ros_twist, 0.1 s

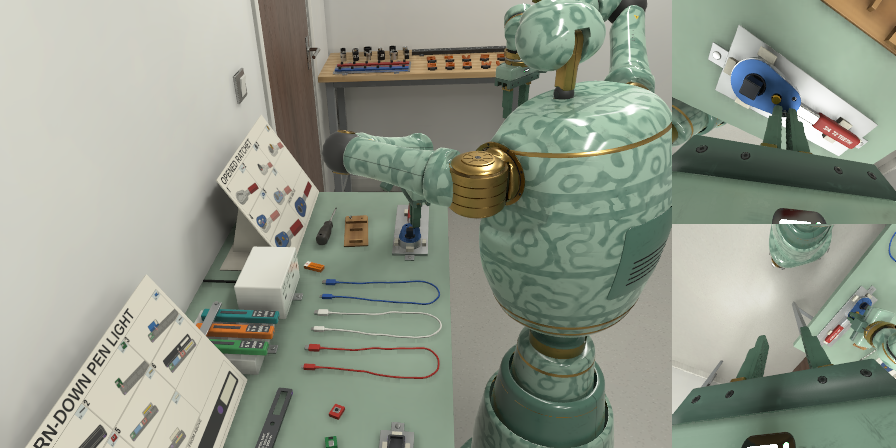R 310 -182 320, 0 0 -100, 0 100 0, 46. L 426 49 45, 0 1 -100, 90 -43 -1, 8. Base. Camera -564 984 875, 71 -48 -52, -60 -80 -8

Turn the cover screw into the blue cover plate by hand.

right_twist: {linear: {x: 0.000, y: 0.000, z: 0.000}, angular: {x: 0.00, y: 0.00, z: 0.00}}
right_gripper: {position: 0.046}
left_twist: {linear: {x: -0.001, y: 0.000, z: 0.010}, angular: {x: 0.03, y: 0.00, z: -0.05}}
left_gripper: {position: 0.018}
cmd_vel: {linear: {x: 0.000, y: 0.000}, angular: {z: 0.00}}
